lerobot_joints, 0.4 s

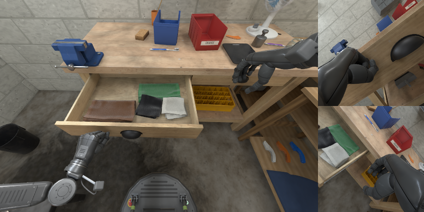R joints 134 77 -102 126 -89 72 -146, 423 -273 1004, 0 0 -100, 95 31 0, 35, tips 15 22 124, 21 72 125, 4 72 125, -12 72 121, -28 75 109. L joints 51 78 -115 136 108 72 -58, 348 244 762, 71 -13 -69, -68 13 -73, 0, tips 35 -65 102, 21 -42 63, 5 -40 64, -10 -38 59, -22 -37 54. Torso joints 196. Base. Head 0 46. Camera 142 0 1270, 59 0 -81, 0 -100 0
{"right_j1.pos": 133.9, "right_j2.pos": 76.5, "right_j3.pos": -101.7, "right_j4.pos": 126.2, "right_j5.pos": -89.5, "right_j6.pos": 72.3, "right_j7.pos": -146.0, "right_grip.pos": 36, "right_thumb_x.pos": 14.9, "right_thumb_y.pos": 22.1, "right_thumb_z.pos": 124.4, "right_index_x.pos": 21.0, "right_index_y.pos": 71.6, "right_index_z.pos": 125.3, "right_middle_x.pos": 4.0, "right_middle_y.pos": 72.0, "right_middle_z.pos": 125.0, "right_ring_x.pos": -12.5, "right_ring_y.pos": 72.4, "right_ring_z.pos": 121.5, "right_little_x.pos": -27.7, "right_little_y.pos": 74.7, "right_little_z.pos": 109.5, "left_j1.pos": 51.0, "left_j2.pos": 77.8, "left_j3.pos": -114.7, "left_j4.pos": 136.0, "left_j5.pos": 108.2, "left_j6.pos": 71.9, "left_j7.pos": -58.0, "left_grip.pos": 0, "left_thumb_x.pos": 34.8, "left_thumb_y.pos": -65.3, "left_thumb_z.pos": 101.7, "left_index_x.pos": 20.8, "left_index_y.pos": -41.7, "left_index_z.pos": 63.4, "left_middle_x.pos": 5.5, "left_middle_y.pos": -40.1, "left_middle_z.pos": 63.7, "left_ring_x.pos": -9.6, "left_ring_y.pos": -37.6, "left_ring_z.pos": 58.6, "left_little_x.pos": -21.7, "left_little_y.pos": -37.4, "left_little_z.pos": 54.2, "t1.pos": 196.0, "forward.pos": 0.0, "left.pos": 0.0, "turn_left.pos": 0.0, "pan.pos": 0.0, "tilt.pos": 45.8}

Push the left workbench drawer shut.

{"right_j1.pos": 133.9, "right_j2.pos": 76.5, "right_j3.pos": -101.7, "right_j4.pos": 126.1, "right_j5.pos": -89.5, "right_j6.pos": 72.3, "right_j7.pos": -146.0, "right_grip.pos": 36, "right_thumb_x.pos": 15.0, "right_thumb_y.pos": 22.0, "right_thumb_z.pos": 124.4, "right_index_x.pos": 21.0, "right_index_y.pos": 71.6, "right_index_z.pos": 125.3, "right_middle_x.pos": 4.0, "right_middle_y.pos": 72.0, "right_middle_z.pos": 125.0, "right_ring_x.pos": -12.4, "right_ring_y.pos": 72.0, "right_ring_z.pos": 121.4, "right_little_x.pos": -27.7, "right_little_y.pos": 74.8, "right_little_z.pos": 109.4, "left_j1.pos": 52.0, "left_j2.pos": 76.8, "left_j3.pos": -113.3, "left_j4.pos": 134.8, "left_j5.pos": 109.9, "left_j6.pos": 70.8, "left_j7.pos": -57.9, "left_grip.pos": 0, "left_thumb_x.pos": 34.3, "left_thumb_y.pos": -65.5, "left_thumb_z.pos": 101.5, "left_index_x.pos": 20.9, "left_index_y.pos": -41.6, "left_index_z.pos": 63.2, "left_middle_x.pos": 5.4, "left_middle_y.pos": -40.4, "left_middle_z.pos": 64.2, "left_ring_x.pos": -9.7, "left_ring_y.pos": -37.7, "left_ring_z.pos": 59.0, "left_little_x.pos": -22.0, "left_little_y.pos": -37.8, "left_little_z.pos": 53.9, "t1.pos": 196.0, "forward.pos": 0.0, "left.pos": -0.1, "turn_left.pos": 0.0, "pan.pos": -0.1, "tilt.pos": 45.7}
